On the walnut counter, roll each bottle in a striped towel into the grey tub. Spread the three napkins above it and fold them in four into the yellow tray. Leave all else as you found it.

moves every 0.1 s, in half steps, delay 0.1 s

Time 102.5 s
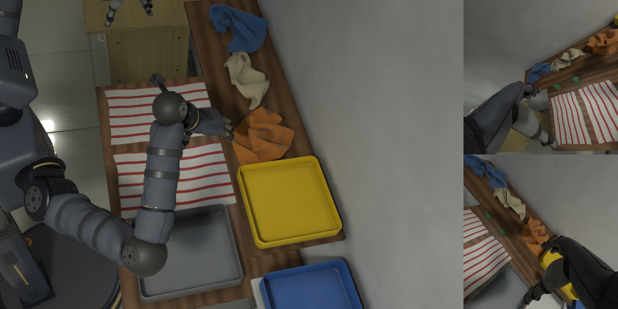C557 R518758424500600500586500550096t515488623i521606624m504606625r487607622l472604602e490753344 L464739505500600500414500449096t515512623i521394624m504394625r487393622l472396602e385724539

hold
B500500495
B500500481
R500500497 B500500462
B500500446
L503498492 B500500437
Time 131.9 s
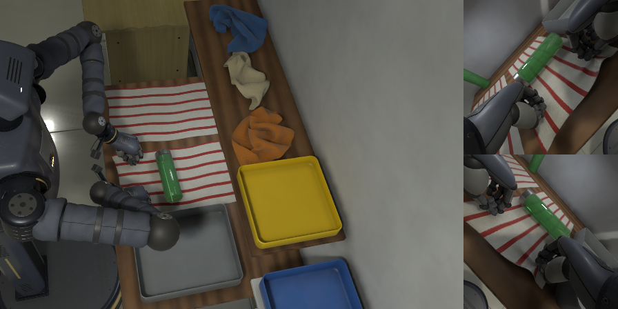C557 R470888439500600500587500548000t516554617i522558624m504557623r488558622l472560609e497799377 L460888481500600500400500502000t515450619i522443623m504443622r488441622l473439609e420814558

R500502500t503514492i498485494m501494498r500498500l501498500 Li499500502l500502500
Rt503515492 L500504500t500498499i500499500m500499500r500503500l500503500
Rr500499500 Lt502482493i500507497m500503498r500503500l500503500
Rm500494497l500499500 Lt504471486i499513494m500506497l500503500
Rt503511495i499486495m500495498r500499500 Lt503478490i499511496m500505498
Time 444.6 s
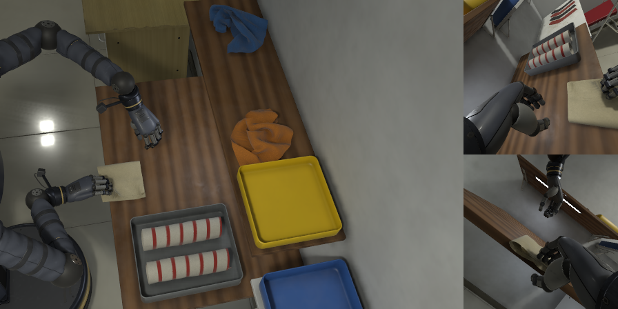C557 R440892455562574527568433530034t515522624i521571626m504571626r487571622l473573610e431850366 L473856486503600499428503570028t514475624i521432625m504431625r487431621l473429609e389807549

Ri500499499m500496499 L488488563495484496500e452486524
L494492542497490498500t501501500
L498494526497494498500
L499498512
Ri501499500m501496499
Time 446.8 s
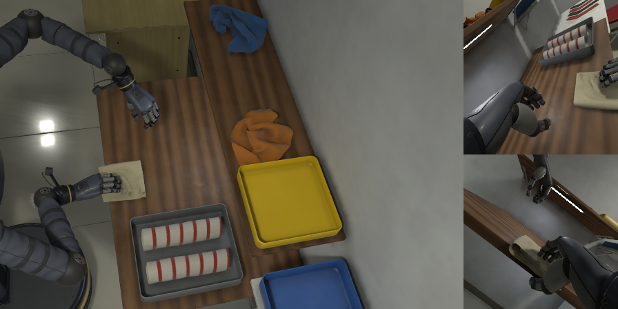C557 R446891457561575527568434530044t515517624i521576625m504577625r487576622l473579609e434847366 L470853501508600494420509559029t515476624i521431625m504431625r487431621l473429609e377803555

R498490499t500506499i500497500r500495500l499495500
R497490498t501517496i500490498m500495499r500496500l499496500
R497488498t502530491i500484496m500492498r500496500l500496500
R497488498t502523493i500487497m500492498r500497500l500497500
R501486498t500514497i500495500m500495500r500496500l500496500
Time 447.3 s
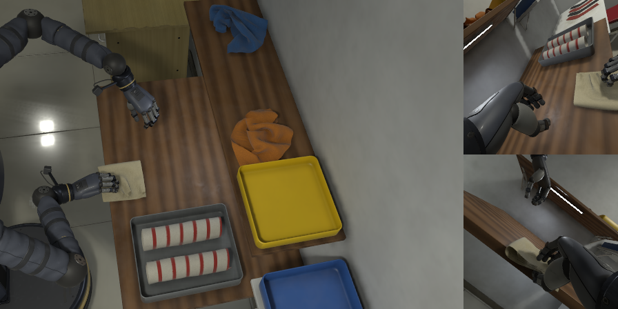C557 R445888456560575527569434531015t517534621i521560622m504568623r487570622l473572609e434847366 L470853501508600494420509559029t515476624i521431625m504431625r487431621l473429609e377803555

R504486501t499505500i500502502r500495500l500495500e508492503
R506488499t498499501i500504502r500495500l500495500
R503490500t499498501i500502501m500499501r500495500l500495500
R501494498t499498501i500500501l500496500
R503496500t499495502i500501501r500497500
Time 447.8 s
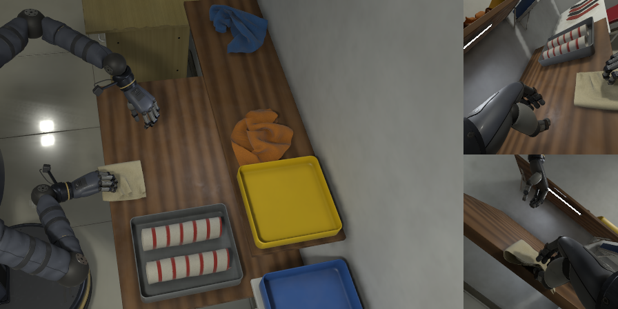C557 R445885456561575527568434530015t516535622i521563624m504566625r487562622l472564609e435846366 L470853501507600494420509559029t515476624i521431625m504431625r487431621l473429609e377803555

R504500501t499498502i500498501m500496501
R506502502t500500501i500497500r500496500l500497500
R506504502t500503501i500495500m500495500l500497500
Rt500504500i500495500m500494499r500494500l500495500
R500502500t500504500i500496500m500494500r500494500l500495500
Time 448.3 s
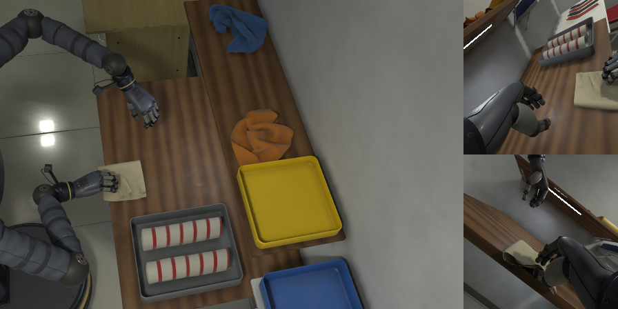C557 R447886456561575527568434530009t515535624i521559625m504560625r487557622l472560609e435846366 L470853501507600494420509559029t515476624i521431625m504431625r487431621l473429609e377803555

Rt500504500i500495500m500495500r500494499l500495500
R500502500t500504500i500495500m500495500r500494499l500495500
Rt500504500i500495500m500495500r500494500l500495500
Rt500505500i500494499m500495500l500495500
Rt500506500i500493499m500495500l500496500
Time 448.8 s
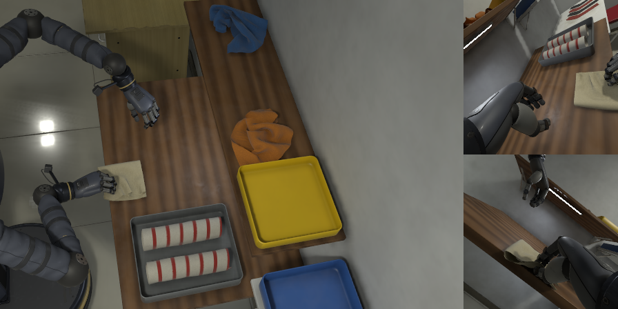C557 R447886456561575527568434530000t515538625i521554626m504553626r487548622l472552609e435846366 L470853501508600494420509559029t515476624i521431625m504431625r487431621l473429609e377803555

Rt500505499i500493498m500494499l500497500
Rt501517494i499490496m500494497
Rt503531486i498482492m500491494
Rt505540478i497477489m501488493
Rt505539479
hold
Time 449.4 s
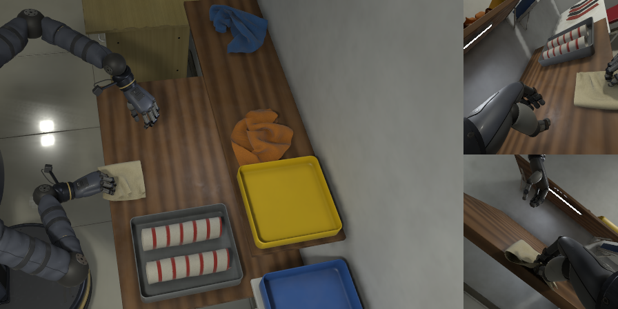C557 R447886456561575527568434530000t516540625i523553626m505551626r487547622l472549609e435846366 L470853501508600494420509559029t515476624i521431625m504431625r487431621l473429609e377803555

Ri496477489
hold
L500498500t500504500i500496500m500496500r500495500l499496500
R501496498 L499488494494504495500t500508500i500492500m500492500r500492500l499492500
R503492500 L500478487487508488500l500493500
R507484500 L497472483485510484500t500504500
R510476500 L496468482481512481500
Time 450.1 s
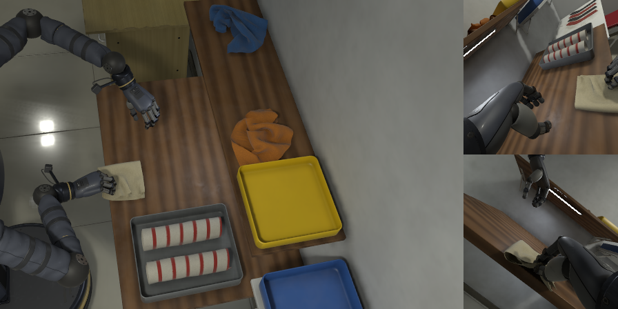C557 R447885456561575527568434530000t515540625i522553626m505551626r487547622l472549609e436845365 L470850499513598488423517561044t515483624i521424625m504424625r487423622l473421609e375804555

R514466501e517484497 L497464483480512480500
R517458500e520480500 L499462482478512479500
R522450501e521476495 L497458480479512477500
R526448499e520476493 L496456482478510476500
R529442494501500498500e522472487 L494452481476508475500
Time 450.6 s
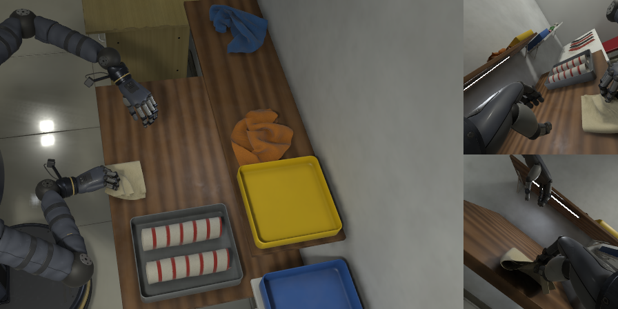C557 R452874456561575527568434530000t515540625i522553626m505551626r487547622l472549609e441840364 L470839494529590469436543564045t515483624i521423625m504423625r487423622l473421609e369807556

R531440488e523468482 L493452480476506475500
R535436483500500500500e525462476 L494450481476504475500
R538434479e526458472 L494448481475504474500
R541430475499502502500e524456468 L493446482475502474500
R543428472e522452464 L492446484475500474500
